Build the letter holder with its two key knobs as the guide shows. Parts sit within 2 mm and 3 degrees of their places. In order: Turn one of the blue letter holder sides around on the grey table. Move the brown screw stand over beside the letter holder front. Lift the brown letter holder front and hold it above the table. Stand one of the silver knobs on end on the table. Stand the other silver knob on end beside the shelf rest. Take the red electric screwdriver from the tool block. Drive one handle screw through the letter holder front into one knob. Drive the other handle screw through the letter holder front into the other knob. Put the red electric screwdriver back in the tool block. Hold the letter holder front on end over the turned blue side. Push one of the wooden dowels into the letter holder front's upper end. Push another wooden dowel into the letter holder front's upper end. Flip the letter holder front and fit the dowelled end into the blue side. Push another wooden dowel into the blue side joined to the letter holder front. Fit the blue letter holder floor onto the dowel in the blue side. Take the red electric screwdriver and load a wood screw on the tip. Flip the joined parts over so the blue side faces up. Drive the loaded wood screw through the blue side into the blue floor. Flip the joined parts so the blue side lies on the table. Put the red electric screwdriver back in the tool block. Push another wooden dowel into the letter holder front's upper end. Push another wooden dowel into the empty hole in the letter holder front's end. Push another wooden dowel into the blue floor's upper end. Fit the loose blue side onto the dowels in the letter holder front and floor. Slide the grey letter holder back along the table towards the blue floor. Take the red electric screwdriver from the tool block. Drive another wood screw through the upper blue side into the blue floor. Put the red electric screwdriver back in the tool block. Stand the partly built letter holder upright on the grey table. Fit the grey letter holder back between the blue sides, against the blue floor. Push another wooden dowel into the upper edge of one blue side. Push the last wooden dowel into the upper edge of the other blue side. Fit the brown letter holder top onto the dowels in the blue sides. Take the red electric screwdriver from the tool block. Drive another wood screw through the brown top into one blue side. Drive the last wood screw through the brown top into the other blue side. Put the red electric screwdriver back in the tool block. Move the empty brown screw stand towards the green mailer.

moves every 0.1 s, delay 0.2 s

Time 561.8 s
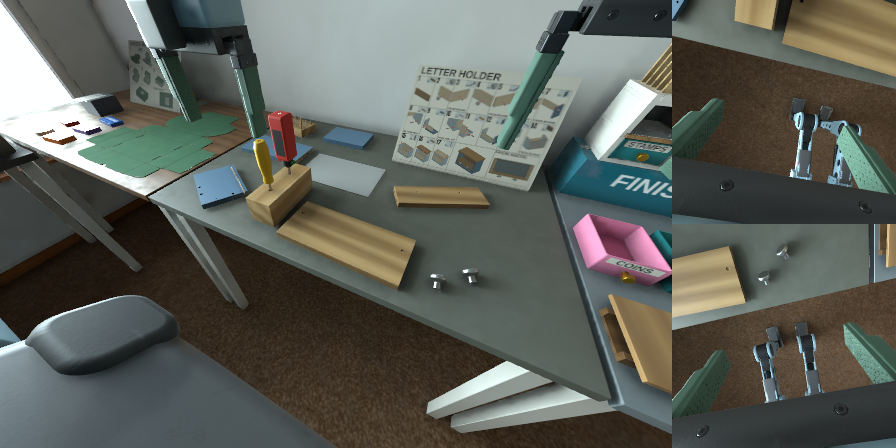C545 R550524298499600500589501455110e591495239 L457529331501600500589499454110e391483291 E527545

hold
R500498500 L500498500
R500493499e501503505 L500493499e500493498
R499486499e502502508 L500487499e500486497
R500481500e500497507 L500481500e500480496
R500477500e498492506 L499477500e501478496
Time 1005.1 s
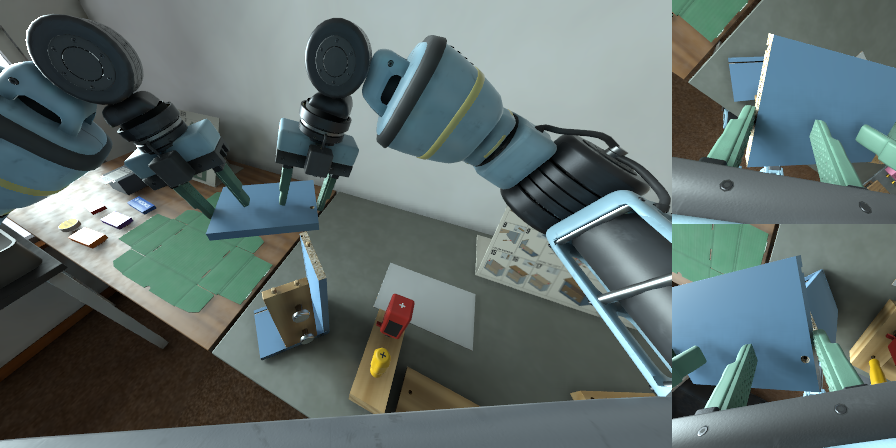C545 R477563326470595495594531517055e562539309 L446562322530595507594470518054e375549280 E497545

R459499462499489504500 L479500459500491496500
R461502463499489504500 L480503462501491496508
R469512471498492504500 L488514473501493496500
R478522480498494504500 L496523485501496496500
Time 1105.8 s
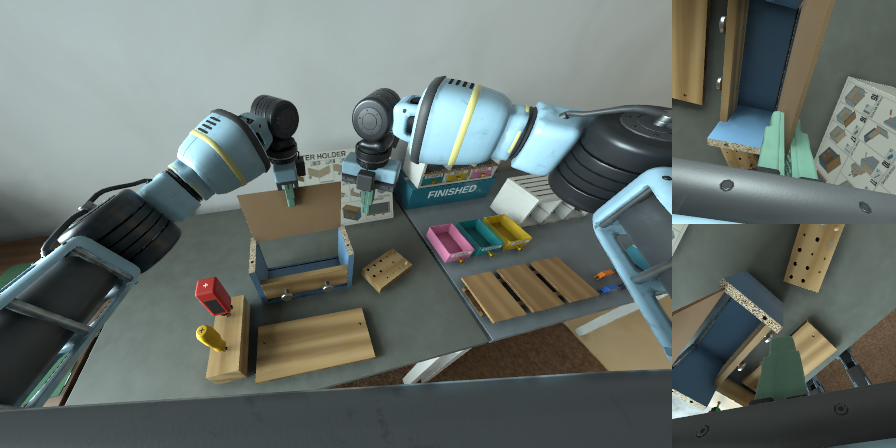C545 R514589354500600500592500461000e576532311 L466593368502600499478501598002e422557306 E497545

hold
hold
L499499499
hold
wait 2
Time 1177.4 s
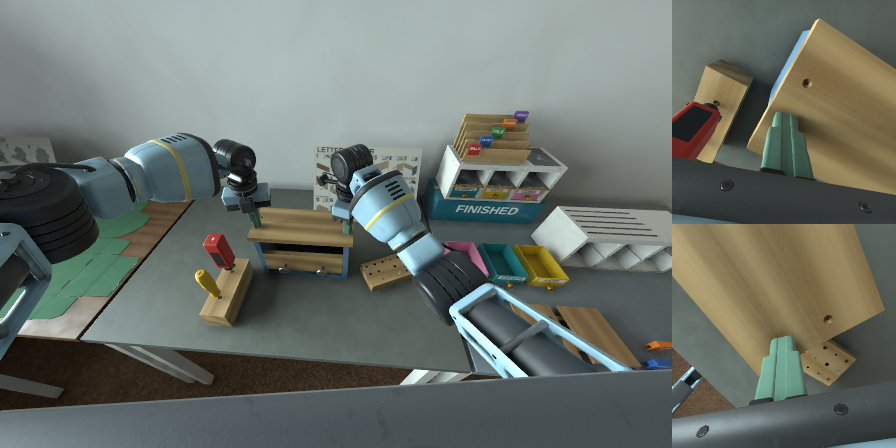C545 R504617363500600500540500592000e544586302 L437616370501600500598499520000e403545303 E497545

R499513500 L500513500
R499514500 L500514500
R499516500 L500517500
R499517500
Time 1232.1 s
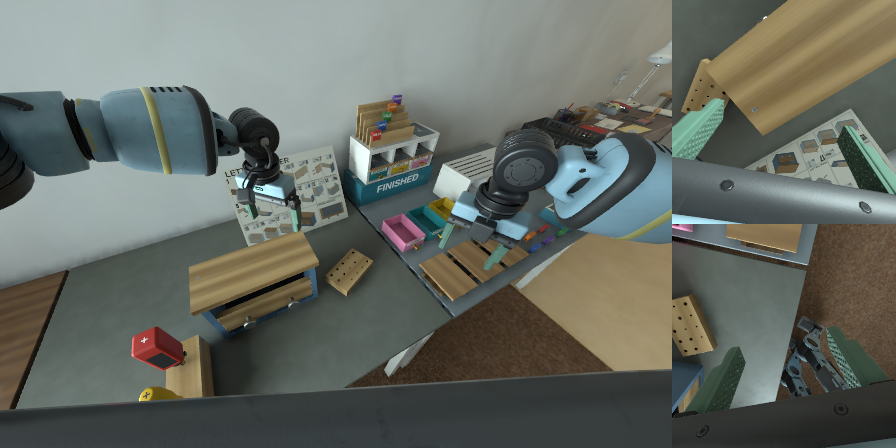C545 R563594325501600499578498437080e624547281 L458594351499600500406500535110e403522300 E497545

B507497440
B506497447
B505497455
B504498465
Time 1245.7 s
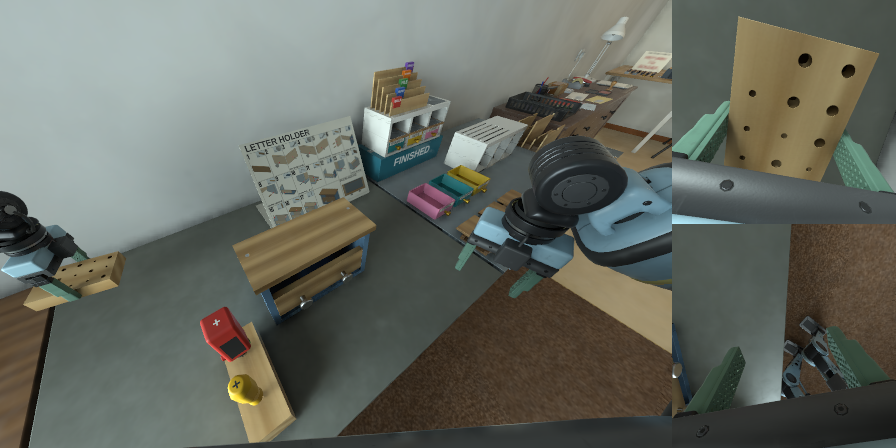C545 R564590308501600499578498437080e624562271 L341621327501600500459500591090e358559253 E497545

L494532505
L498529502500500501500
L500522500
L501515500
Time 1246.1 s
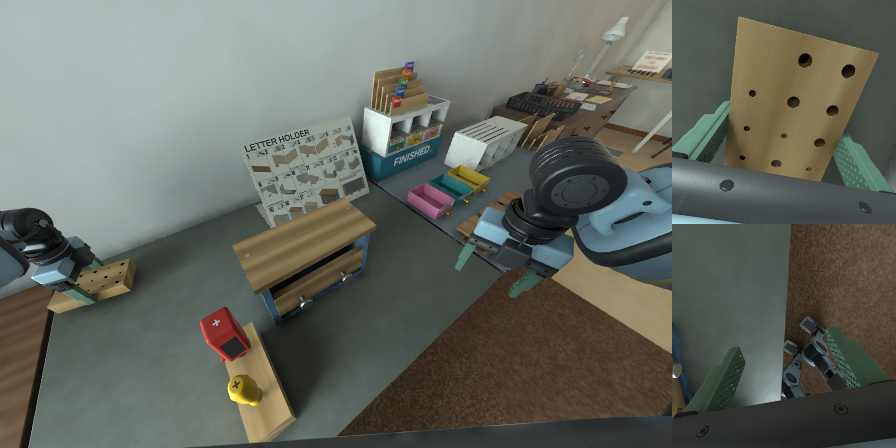C545 R564590308501600499578498437080e624562271 L337635330500600500459500591090e364565259 E497545

L500507500
hold
hold
L500502500
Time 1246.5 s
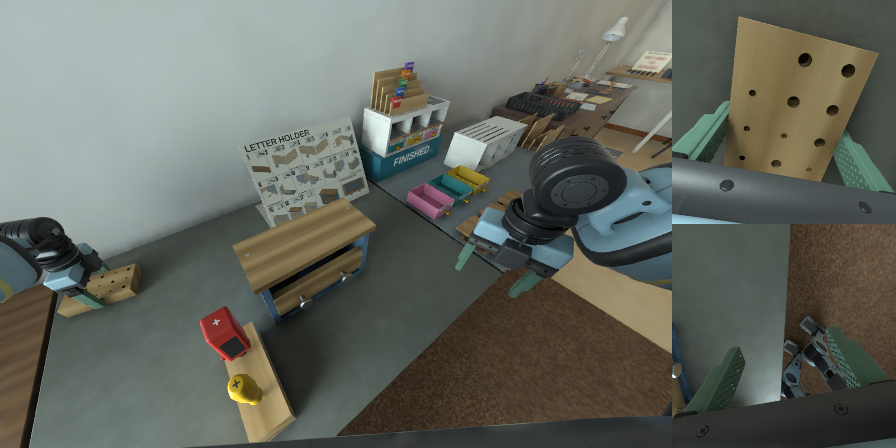C545 R564590308501600499578498437080e624562271 L337638331500600500459500591090e364567260 E497545

R500500501 L500502501500500500520
hold
hold
hold
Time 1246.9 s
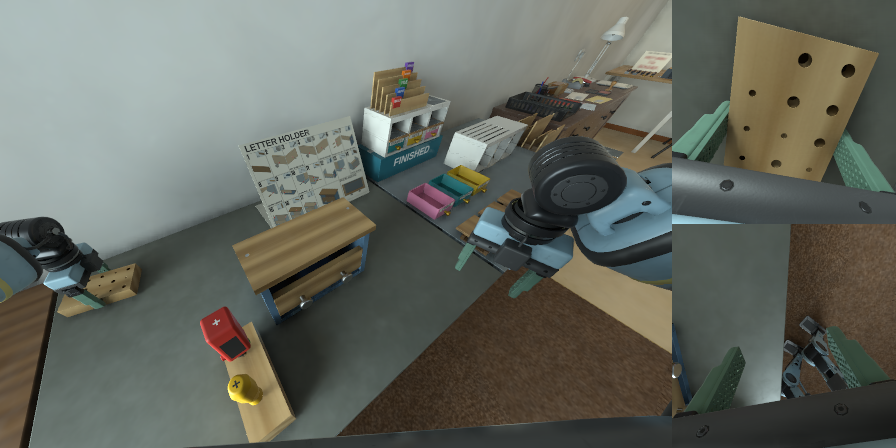C545 R564590308501600499578498437080e624562271 L337638331500600500459500591098e364567260 E497545

hold
hold
L500487500
L500473499
L504464494
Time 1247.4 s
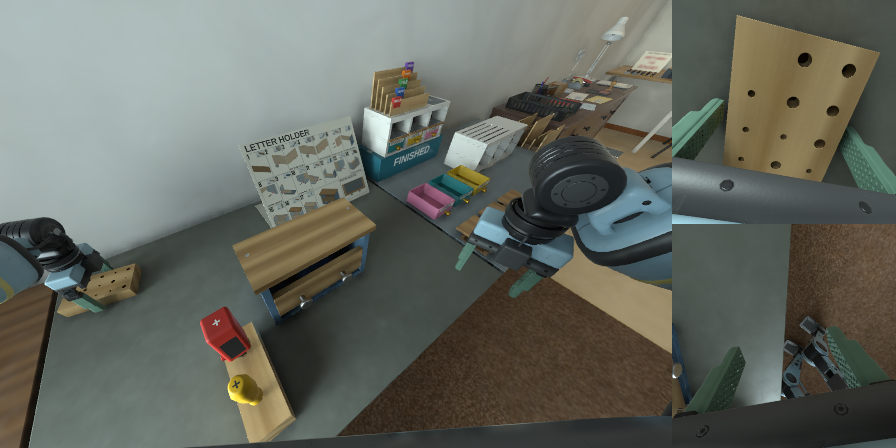C545 R564590308501600499578498437080e624562271 L337638331500600500459500591110e365567260 E497545

L509463486
L515464477
L521466469
L524467465
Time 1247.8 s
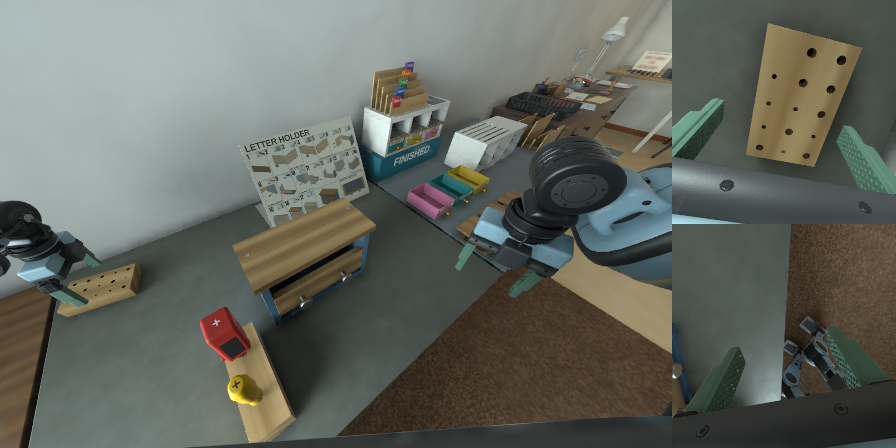C545 R564590308501600499578498437080e624562271 L341621325499600501459499591110e357559249 E497545

L523469466
L520474472
L515480479
L508489488
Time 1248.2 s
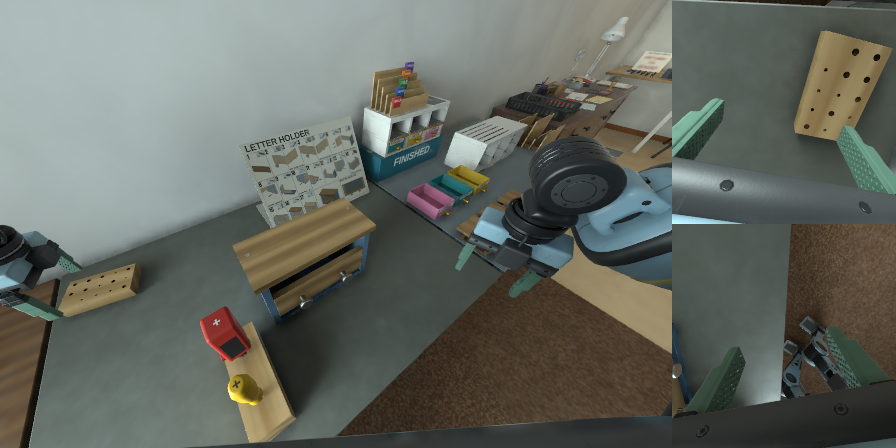C545 R564590308501600499578498437080e624562271 L349609313499600501459499591110e352553237 E497545

L503497496
hold
hold
hold
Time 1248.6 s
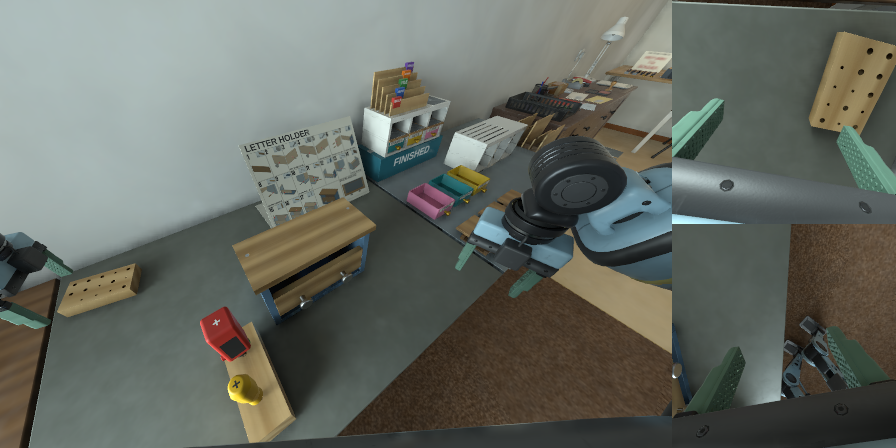C545 R564590308501600499578498437080e624562271 L353605308499600500459499591110e350549231 E497545

hold
hold
hold
hold
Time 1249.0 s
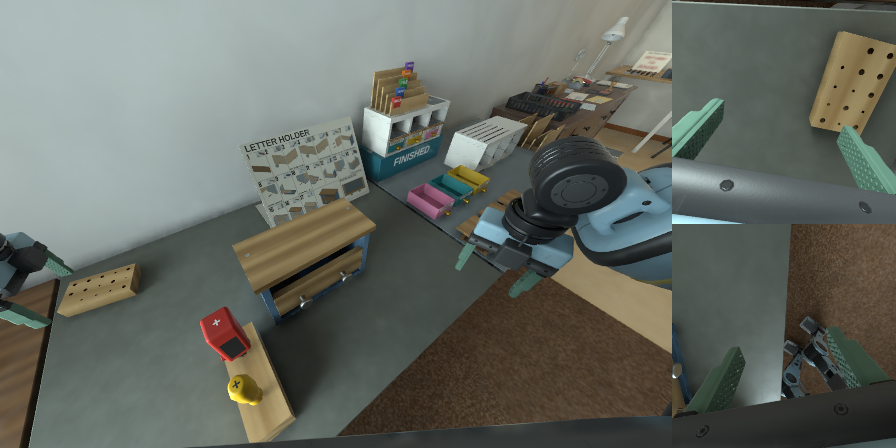C545 R564590308501600499578498437080e624562271 L353605308500600500459500591110e350550231 E497545

hold
hold
hold
hold
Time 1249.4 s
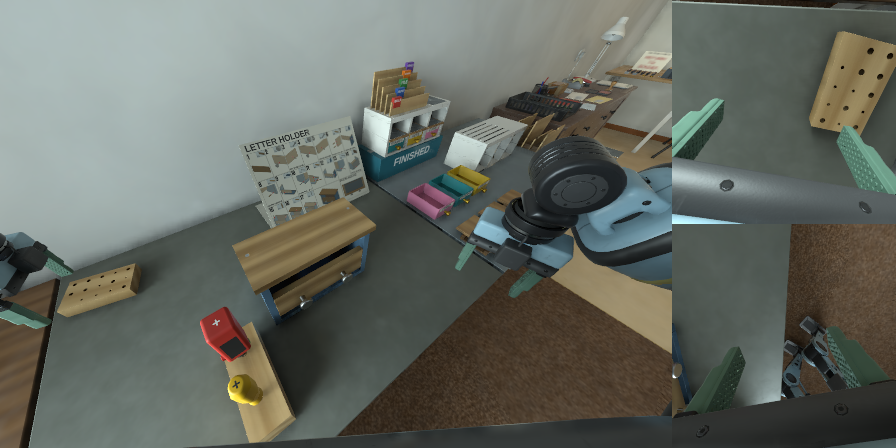C545 R564590308501600499578498437080e624562271 L353605308500600500459500591110e350550231 E497545

done
